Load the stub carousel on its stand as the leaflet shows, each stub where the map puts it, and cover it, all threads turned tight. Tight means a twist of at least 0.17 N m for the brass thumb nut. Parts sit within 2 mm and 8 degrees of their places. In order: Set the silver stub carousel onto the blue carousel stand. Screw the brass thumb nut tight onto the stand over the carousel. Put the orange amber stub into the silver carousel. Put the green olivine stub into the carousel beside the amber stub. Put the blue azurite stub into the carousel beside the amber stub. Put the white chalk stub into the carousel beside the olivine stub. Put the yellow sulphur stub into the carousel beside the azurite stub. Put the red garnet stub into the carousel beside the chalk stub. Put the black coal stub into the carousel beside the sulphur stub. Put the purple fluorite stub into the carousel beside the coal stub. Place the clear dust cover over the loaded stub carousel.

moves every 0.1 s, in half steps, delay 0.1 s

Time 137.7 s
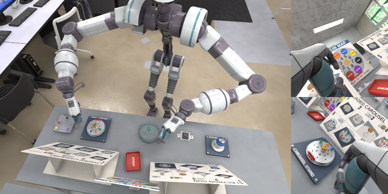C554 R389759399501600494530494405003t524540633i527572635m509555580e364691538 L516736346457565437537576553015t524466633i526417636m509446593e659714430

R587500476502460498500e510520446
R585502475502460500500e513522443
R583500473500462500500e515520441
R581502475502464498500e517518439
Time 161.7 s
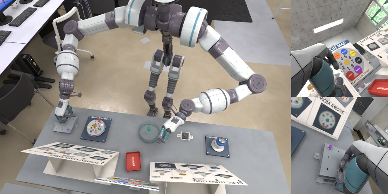C554 R357773406497600494454493411005t524540633i527575635m509554593e364692545 L516735347456565437537576553015t524466633i526417636m509446593e659714430

Rt502511495i503487494
R500502500m500500496
R500484500t501512496i502487495m500500496
R504462497i501487494m500500496
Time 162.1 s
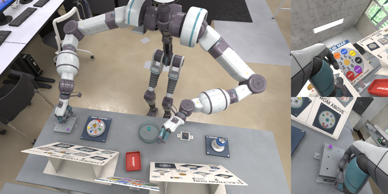C554 R357774406497600494454493411002t524541632i528573635m509554588e364692545 L516736346457565437537576553015t524466633i526417636m509446593e659714430

R521434493500504500500t502513495m500500496
R545424489500512500500e496480490
R576446478500520500500i503487493m500500496
R599478470502524500500
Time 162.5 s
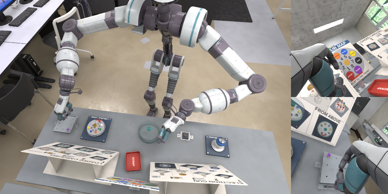C554 R363760405497600494449493414002t524541633i527572635m509554583e363689545 L516735347456564437537577553015t524466633i526417636m509446593e659714430

R612502466502526500500m500501497
R612500466502528500500e514538421
R612500468502528500500e521536412
R609502469502526500500m500501498e526540409
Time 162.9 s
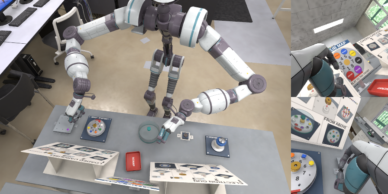C554 R386760398497600495434494425002t524541633i528572636m509555580e365695533 L516736346457565437537576553015t524466633i526417636m509446593e659714430

R587512474502522502500e526538423
R560528485502516502500e524534444
R531520491
hold
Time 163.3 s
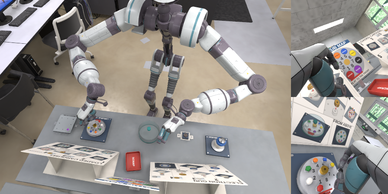C554 R402762394496600496424494435003t524541633i529572636m509556578e370703518 L516735346457565437537576553015t524466633i526417636m509446593e659714430

hold
hold
R500502500
R498506500
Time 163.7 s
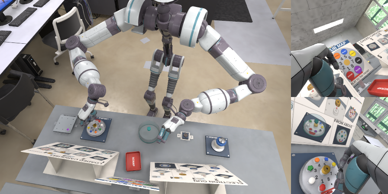C554 R402763394496600497424494435003t524541633i529572636m509556578e371704516 L516735347457565437537576553015t524466633i526417636m509446593e659714430

R498510500
R498512500
R498512500
R500512500
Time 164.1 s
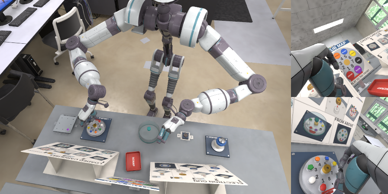C554 R402765394496600497424495435003t524541633i529572636m509556578e371704517 L516735346456565437537576553015t524466633i526417636m509446593e659714430

R500512500
R500512500
R500512500
R500512500
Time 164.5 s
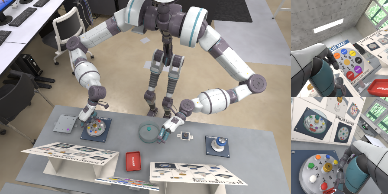C554 R402767394496600497424495435003t524541633i529572636m509556578e371706517 L516735346456565437537576553015t524466633i526417636m509446593e659714430

R500512500
R500512500
hold
hold
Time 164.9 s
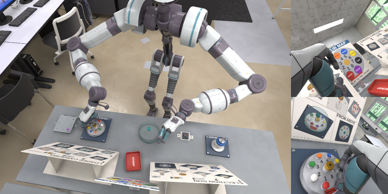C554 R402769394496600497424495435003t524541633i529572635m509556578e372707517 L516735346456565437537576553015t524466633i526417636m509446593e659714430

hold
Rt501507497i500493496
R500502502500498500500t500501500i500499500
R500502502500496500500t500499500i500501500
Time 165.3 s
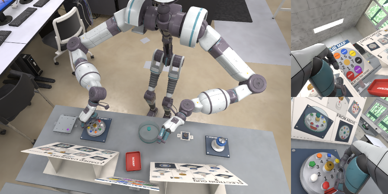C554 R402769394496600497424494435003t524541633i528573636m509556578e372707517 L516735346456565437537576553015t524466633i526417636m509446593e659714430

hold
R500504500500498500500t500499500i500501500
R500500500500496500500t500498500i500501500
R500486500t500495500i500504500
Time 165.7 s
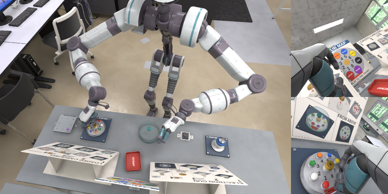C554 R402769394496600497426494434005t524539633i528574635m509556578e372706517 L516735346456565437537576553015t524466633i526417636m509446593e659714430

R496470499t500493500i499508500m500499506
R479454493500494500500t500496500i498507499m500498509e487470508
R456450489500484500500t500500501i498503500m500499510e481460519
R430466481500476500500m500500508e480460529
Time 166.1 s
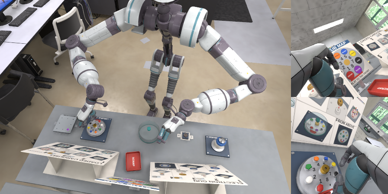C554 R399763393495600496428494430014t524534633i527582635m509554585e370704518 L516735346456564437537576553015t524466633i526417636m509446593e659714430

R412490479500470498500m500500506e483470533
R403498475498468498500e485472533
R401502477498468498500
R405502476498468500500
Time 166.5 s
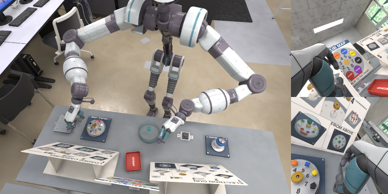C554 R381760388496600496445495417012t524535634i526581635m509554592e367697524 L516736347456565437537576553015t524466633i526417636m509446593e659714430

R411510477498470500500
R437526484498478500500
R464538491498488498500
R488530498
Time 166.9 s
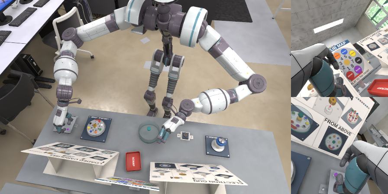C554 R365763384497600495461494408012t524535634i526581635m509554593e366694525 L516735346457565437537576553015t524466633i526417636m509446593e659714430

R498512500498498500500
hold
R500500500
R500502498
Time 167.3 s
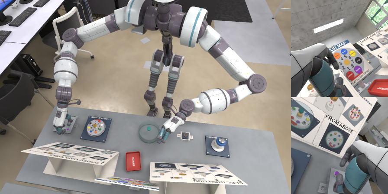C554 R365766384497600494463494407012t524535634i526581635m509554593e366695526 L516735346456565437537576553015t524466633i526417636m509446593e659714430

R498514498
R498528500
R498534500
R500530500e503506495
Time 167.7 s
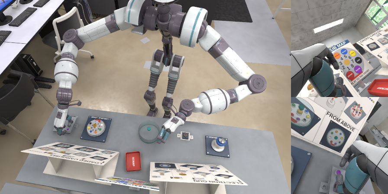C554 R364770384498600494463494407012t524535634i526581635m509554593e367697525 L516735346457565437537576553015t524466633i526417636m509446593e659714430

R500524500
R500514500
hold
hold
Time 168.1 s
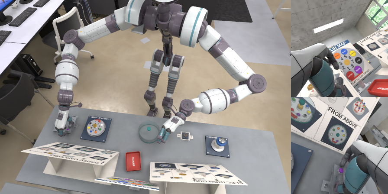C554 R364773384497600494462493408012t524536633i526581635m509554593e367698524 L516735347456565437537576553015t524466633i526417636m509446593e659714430

R500508500i500498500
Rt500503501i500495500
hold
Ri501495500
Rt501502500i501495500
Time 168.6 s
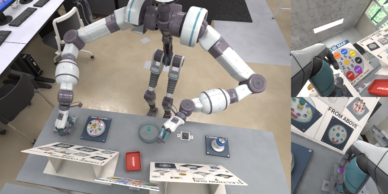C554 R364773384498600494462494408006t524538633i526576635m509554593e367698524 L516735347456565437537576553015t524466633i526417636m509446593e659714430

Rt501502500i501495500
Rt501503500i499500500
Rt500501500i500498499
Rt501505498i501494497m500500497
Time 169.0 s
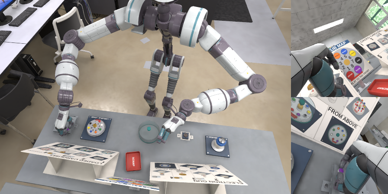C554 R364773384498600494462493408004t524540633i527574635m509554593e367698524 L516735347456565437537576553015t524466633i526417636m509446593e659714430

Rt501510495i502488494m500499496
R500502500t501511495i502488494
R500486500t501512495i502487494m500500496
R504462501m500500496
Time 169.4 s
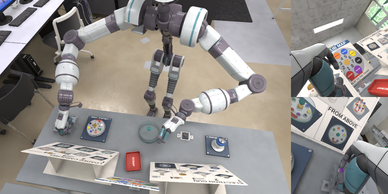C554 R364773384498600494462494408002t524540632i527573635m509553589e367698524 L516735346457565437537576553015t524466633i526417636m509446593e659714430

R521434507t502513495m500500496
R543424516500502500500m500500496
R572446523e491482518
R596478530502504500500i503487493m500500496e496494513
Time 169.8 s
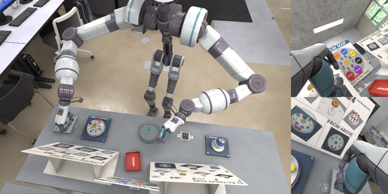C554 R370760386497600493462493408002t524540633i527573635m509554583e366694527 L516735346456564437537576553015t524466633i526417636m509446593e659714430

R608500534e499506508
R610498533502502500500e503510504
R611504535502502498500m500502498e504514499
R604502532502504498500e507516493
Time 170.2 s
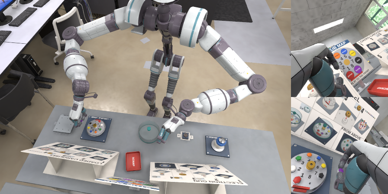C554 R393759394497600495460494409002t524541633i528572636m509553580e365694530 L516736346456565437537576553015t524466633i526417636m509446593e659714430

R583514526e506518489
R557526517
R530522510502500500500
hold
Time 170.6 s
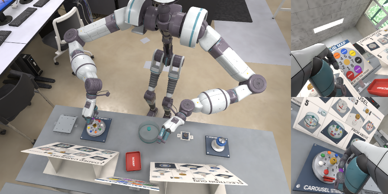C554 R408763399498600495458495409003t524541633i528572636m509555579e366698528 L516736346456565437537576553015t524466633i526417636m509446593e659714430

hold
R500502500
R500502500500502500500
R500506500500510500500
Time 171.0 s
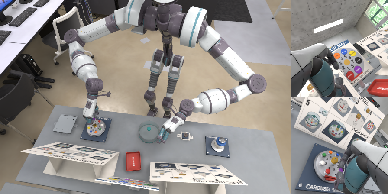C554 R409763399498600495458495409003t524541633i528572636m509555579e367699528 L516735346456565437537576553015t524466633i526417636m509446593e659714430

R500510498500520500500
R500512498500516500500
R500512500
R500512502
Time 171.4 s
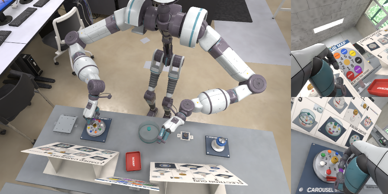C554 R408765398497600495449495414003t524541633i528572636m509555579e368701526 L516735346457565437537576553015t524466633i526417636m509446593e659714430

R500512502
R500512500
R500514498
R500514500
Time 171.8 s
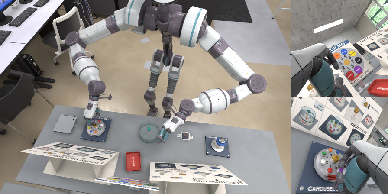C554 R409767399497600495449495414003t524541633i528572636m509555579e368702526 L516735346456565437537576553015t524466633i526417636m509446593e659714430

R500512500
R502512502
hold
hold
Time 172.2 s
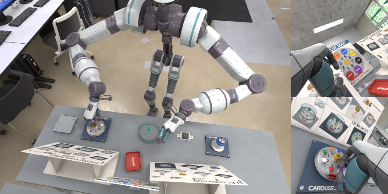C554 R408769398497600495449495414003t524541633i528572636m509555579e369703526 L516735346457565437537576553015t524466633i526417636m509446593e659714430

Rt502512495
Rt501506498i500494497
R502502500500498500500t500499500i500499500
Ri500501500
R500502502500496500500t500499500
Rt500499500i500501500
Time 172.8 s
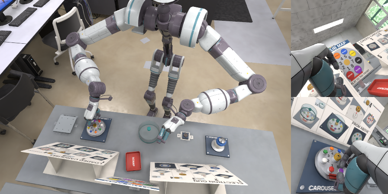C554 R409769398497600495450494414004t524540633i528573636m509555579e369703526 L516735346456565437537576553015t524466633i526417636m509446593e659714430

R500498500t500498500i500502500
R500484500500498500500t500494501i499506500m500500501
R504466499500498498500t500498500i499504500m500499505e494480499
R524450496497500494500t501497500i499505500m500499507
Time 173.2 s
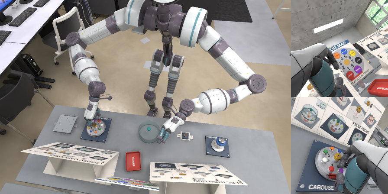C554 R409769399497600495452495413008t524537633i528576636m509555579e368703527 L516736346457565437537576553015t524466633i526417636m509446593e659714430

R547448493494502487500t501495500i499506500m500500507
R573464489489504481500t500492501i498508500m500500507
R589484484486504478500t500490501i498509500m500500506e511524482
R601496484486504474500t500494500m500500505e515532479
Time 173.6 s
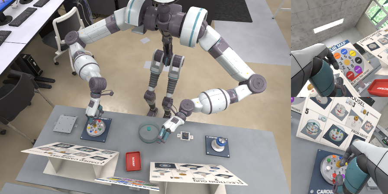C554 R418759397505599491450494414018t524531633i526584636m509555588e368701525 L516735346456564437537576553015t524466633i526417636m509446593e659714430

R601498484486504474500t500498499e519536481
R601498484484504474500e521542480
R599496485484504474500e523544480
R599498487486504474500e527550480
